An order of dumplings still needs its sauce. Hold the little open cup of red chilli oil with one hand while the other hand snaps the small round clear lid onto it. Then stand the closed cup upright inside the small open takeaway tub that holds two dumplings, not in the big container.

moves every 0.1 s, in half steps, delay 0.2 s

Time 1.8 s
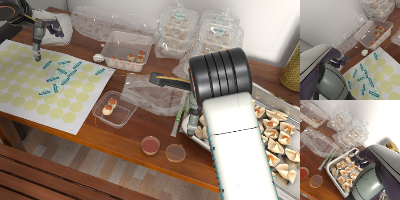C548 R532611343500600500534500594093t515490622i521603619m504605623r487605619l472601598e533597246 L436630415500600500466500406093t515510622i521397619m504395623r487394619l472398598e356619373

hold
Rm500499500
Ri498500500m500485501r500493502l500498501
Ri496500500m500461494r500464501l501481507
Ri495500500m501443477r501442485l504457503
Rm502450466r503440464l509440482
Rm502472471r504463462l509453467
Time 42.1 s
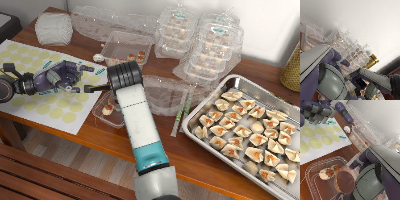C548 R487660392500600500491500600032t514511622i515582623m507534579r492529571l482531563e512635292 L462642393594500466466500406044t515496622i516409622m507464587r491468578l482468570e335647353

hold
hold
hold
hold
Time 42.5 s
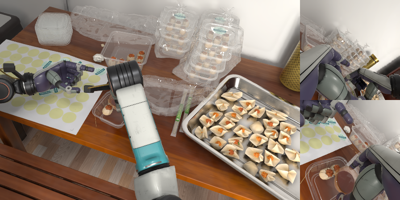C548 R487660392500600500491500600032t514511622i515582623m507534579r492529571l482531563e512635292 L462642393594500466466500406044t515496622i516409622m507464587r491468578l482468570e335647353

R500514500t501504499
R500530500
R500538500
R500536500
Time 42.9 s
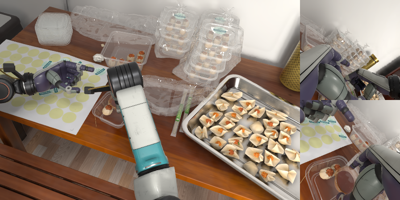C548 R487664392500600500491500600031t515512622i515582623m507534579r492529571l482531563e512636291 L462642393594500466466500406044t515496622i516409622m507464587r491468578l482468570e335647353

R499534498t500502500
R499530498
R500522500
R500512500
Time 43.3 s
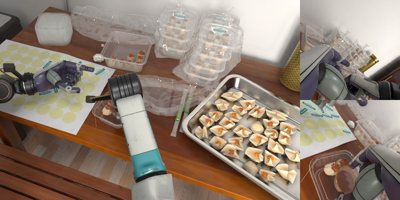C548 R487672392500600500491500600032t515512622i515582623m507534579r492529571l482531563e510639290 L462642393594500466466500406044t515496622i516409622m507464587r491468578l482468570e335647353

R500510500
R500508500
R499504498
hold
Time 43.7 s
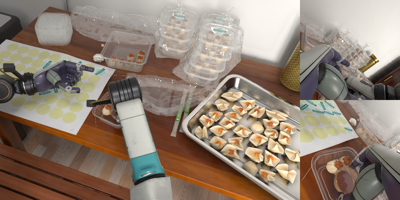C548 R487674392500600500491500600032t515512622i515582623m507534579r492529571l482531563e510640290 L462642393594500466466500406044t515496622i516409622m507464587r491468578l482468570e335647353

hold
hold
hold
hold
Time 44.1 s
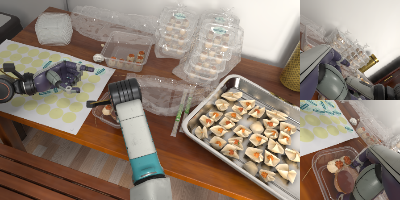C548 R487674392500600500491500600031t515512622i515582623m507534579r492529571l482531563e510640289 L462642393594500466466500406044t515496622i516409622m507464587r491468578l482468570e335647353

hold
hold
Rt500502500i500497500
Rt500501500i500499500r500500499
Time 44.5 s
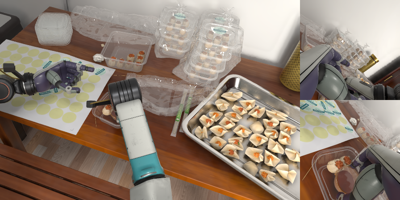C548 R487674392500600500491500600031t515512622i515582623m507534579r492529571l482531563e510640289 L462642393594500466466500406044t515496622i516409622m507464587r491468578l482468570e335647353

Rt500499500i500501500r500500501l500500501
R500500500r499500500l499500500
Rt500499500i500501500r500500499l501500500
Rt500498500i500501500r500500499l501500500
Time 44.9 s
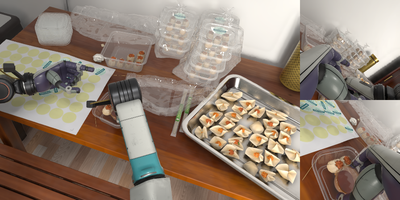C548 R487675392500600500491500600033t515511622i515583623m507534579r491529572l482531564e510640289 L462642393594500466466500406044t515496622i516409622m507464587r491468578l482468570e335647353

Rt500496500i500504500
Rt500495500i500506499m500501503r500501503l500501502
Rt500497500m500501505
Ri500502500m500502506r500501503l500501504
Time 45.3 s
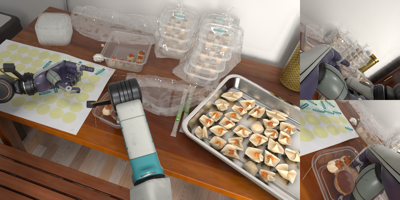C548 R487675392500600500491500600039t515507622i515587622m507534579r492530572l482531564e510640289 L462642393594500466466500406044t515496622i516409622m507464587r491468578l482468570e335647353

Rm499502505r500501503
Rr500501503
Ri500502500l500501502
Rm500500501l500501503
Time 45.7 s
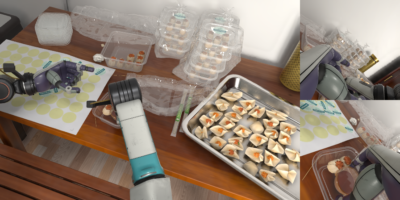C548 R487675392500600500491500600041t515506622i515588622m506536586r492531576l482532567e510640289 L462642393594500466466500406044t515496622i516409622m507464587r491468578l482468570e335647353

R499496498r500500501l500500503
R499490498i500502500l500500501
R502480499i500501500l500500501
R502474499i500499500
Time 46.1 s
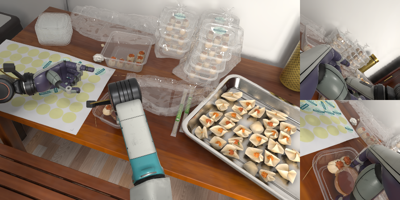C548 R487674392500600500491500600042t515506622i515590622m506536587r492531578l482532570e510640289 L462642393594500466466500406044t515496622i516409622m507464587r491468578l482468570e335647353

R500466500i500499500
R497448499
R499432492
R502424476
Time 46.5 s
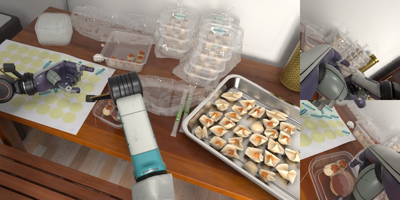C548 R487666392500600500491500600042t515506622i515589622m506536587r492531578l482532570e511637291 L462642393594500466466500406044t515496622i516409622m507464587r491468578l482468570e335647353

R503422461
R505428449
R504440447e530470470
R503456454
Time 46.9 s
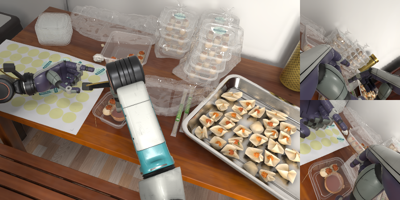C548 R488649384500600501492499600042t515506622i515589622m506536587r492531578l482532570e517632288 L462642393594500466466500406044t515496622i516409622m507464587r491468578l482468570e335647353

R501470468
R501486485
hold
hold
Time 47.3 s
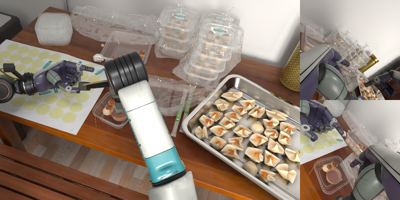C548 R488642377500600500492500600042t515506622i515589622m506536587r492531578l482532570e520628284 L462642393594500466466500406044t515496622i516409622m507464587r491468578l482468570e335646353

hold
hold
hold
hold
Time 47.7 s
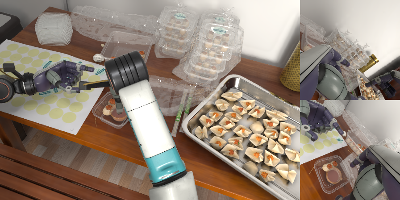C548 R488642377500600500491500600042t515506622i515589622m506536587r492531578l482532570e520628284 L462642393594500466466500406044t515496622i516409622m507464587r491468578l482468570e335646353

hold
hold
hold
hold
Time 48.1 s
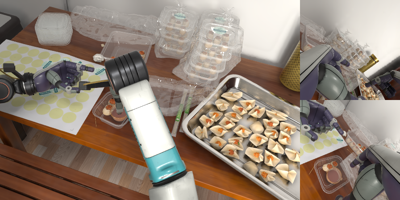C548 R488642377500600500491500600042t515506622i515589622m506536587r492531578l482532570e520628284 L462642393594500466466500406044t515496622i516409622m507464587r491468578l482468570e335646353

hold
hold
hold
hold
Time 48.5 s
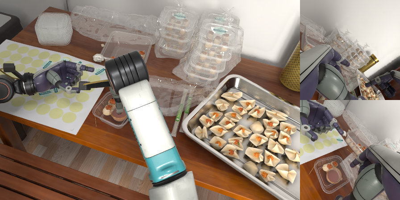C548 R488642377500600500491500600042t515506622i515589622m506536587r492531578l482532570e520628284 L462642393594500466466500406044t515496622i516409622m507464587r491468578l482468570e335646353

hold
hold
hold
hold
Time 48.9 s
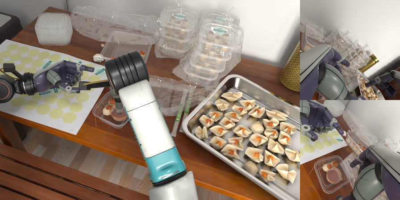C548 R488642377500600500491500600042t515506622i515589622m506536587r492531578l482532570e520628284 L462642393594500466466500406044t515496622i516409622m507464587r491468578l482468570e335646353

hold
hold
hold
hold
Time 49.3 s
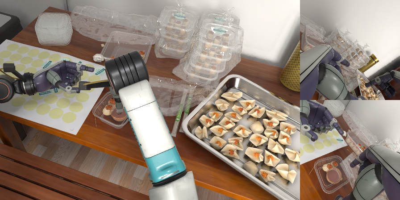C548 R488642377500600500491500600042t515506622i515589622m506536587r492531578l482532570e520628284 L462642393594500466466500406044t515496622i516409622m507464587r491468578l482468570e335646353

hold
hold
hold
hold
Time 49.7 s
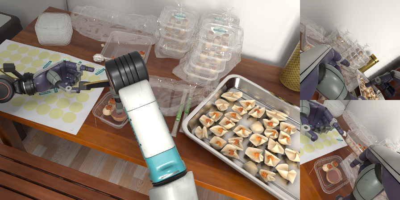C548 R488642377500600500491500600042t515506622i515589622m506536587r492531578l482532570e520628284 L462642393594500466466500406044t515496622i516409622m507464587r491468578l482468570e335646353

hold
hold
hold
hold
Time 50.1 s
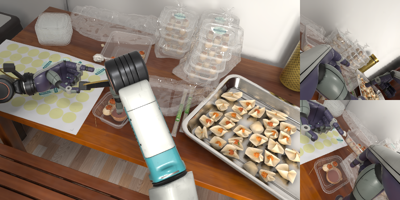C548 R488642377500600500491500600042t515506622i515589622m506536587r492531578l482532570e520628284 L462642393594500466466500406044t515496622i516409622m507464587r491468578l482468570e335646353

hold
hold
hold
hold
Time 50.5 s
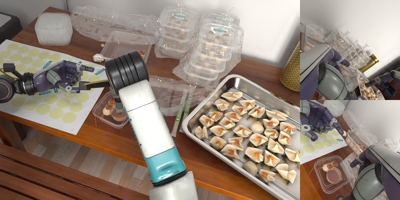C548 R488642377500600500491500600042t515506622i515589622m506536587r492531578l482532570e520628284 L462642393594500466466500406044t515496622i516409622m507464587r491468578l482468570e335646353

hold
hold
hold
hold
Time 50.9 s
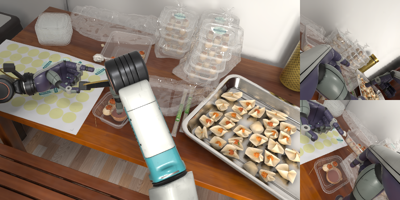C548 R488642377500600500491500600042t515506622i515589622m506536587r492531578l482532570e520628284 L462642393594500466466500406044t515496622i516409622m507464587r491468578l482468570e335646353

hold
hold
hold
hold
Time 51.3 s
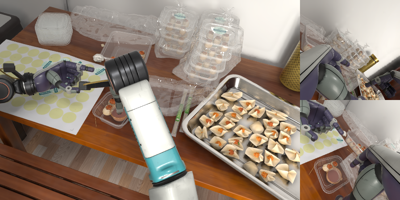C548 R488642377500600500491500600042t515506622i515589622m506536587r492531578l482532570e520628284 L462642393594500466466500406044t515496622i516409622m507464587r491468578l482468570e335646353

hold
hold
hold
hold
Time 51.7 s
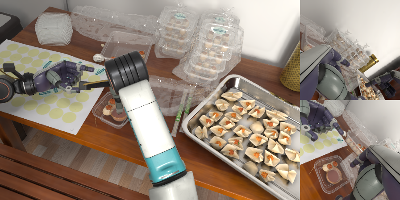C548 R488642377500600500491500600042t515506622i515589622m506536587r492531578l482532570e520628284 L462642393594500466466500406044t515496622i516409622m507464587r491468578l482468570e335646353

hold
hold
hold
hold
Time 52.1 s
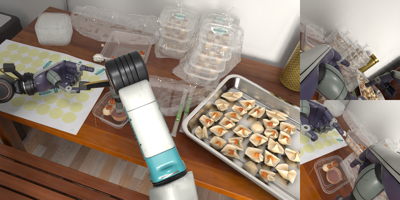C548 R488642377500600500491500600042t515506622i515589622m506536587r492531578l482532570e520628284 L462642393594500466466500406044t515496622i516409622m507464587r491468578l482468570e335646353

hold
hold
hold
hold
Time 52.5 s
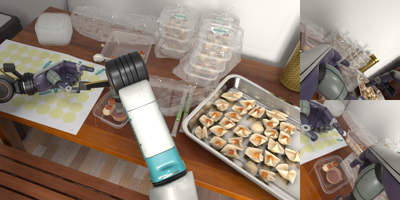C548 R488642377500600500491500600042t515506622i515589622m506536587r492531578l482532570e520628284 L462642393594500466466500406044t515496622i516409622m507464587r491468578l482468570e335646353

hold
hold
hold
hold
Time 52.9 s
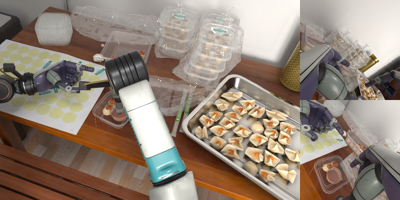C548 R488642377500600500491500600042t515506622i515589622m506536587r492531578l482532570e520628284 L462642393594500466466500406044t515496622i516409622m507464587r491468578l482468570e335646353

done
